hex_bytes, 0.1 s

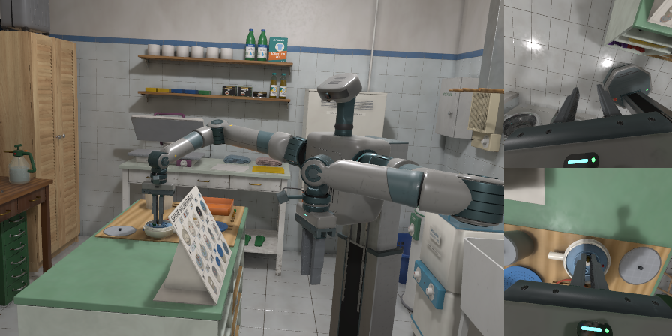R -365 565 1731, 0 100 0, -100 0 6, 11. L 167 439 988, 0 100 0, -29 0 96, 44. Base. Camera 640, 1 18 98, 100 -5 0

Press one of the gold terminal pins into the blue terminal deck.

800801805800800800FFF800800800800800800A74800800800
